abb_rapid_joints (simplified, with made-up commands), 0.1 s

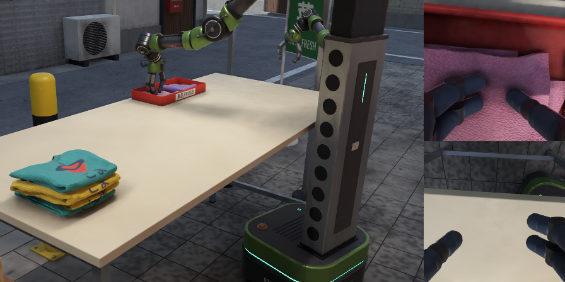R joints 31 6 104 44 -90 138, 492 -345 136, -3 27 -96, -92 -39 -8, 62, tips 0 -40 145, 12 39 147, -12 38 147. L joints 25 36 45 41 -89 76, 628 394 34, 1 -2 -100, 27 -96 2, 20, tips 0 20 145, 12 -18 147, -12 -18 147. Torso joints 694. Base. Camera -1133 1636 603, 69 -63 -35, -66 -75 4
T_ROB_R: MoveAbsJ [31.3,5.8,103.9,43.5,-89.7,138.5], v10, fine, tool0;
T_ROB_R: g_MoveTo 61.8;
T_ROB_R: Set_thumb [0.0,-40.0,145.4];
T_ROB_R: Set_index [11.5,39.4,146.6];
T_ROB_R: Set_middle [-11.5,38.3,146.8];
T_ROB_L: MoveAbsJ [25.1,35.5,44.7,40.7,-88.7,76.4], v10, fine, tool0;
T_ROB_L: g_MoveTo 20.2;
T_ROB_L: Set_thumb [0.0,19.7,145.3];
T_ROB_L: Set_index [11.5,-17.7,146.7];
T_ROB_L: Set_middle [-11.5,-17.5,146.6];
Set_torso [693.5];
Set_base [0.0,0.0,0.0];

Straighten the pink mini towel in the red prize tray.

T_ROB_R: g_MoveTo 61.7;
T_ROB_R: Set_thumb [0.0,-40.0,145.5];
T_ROB_R: Set_index [11.5,39.5,146.6];
T_ROB_R: Set_middle [-11.5,38.7,146.8];
T_ROB_L: MoveAbsJ [26.1,36.8,42.4,40.5,-88.5,75.0], v100, fine, tool0;
T_ROB_L: g_MoveTo 22.4;
T_ROB_L: Set_thumb [0.0,19.7,146.3];
T_ROB_L: Set_index [11.5,-19.9,147.5];
T_ROB_L: Set_middle [-11.5,-19.7,147.5];
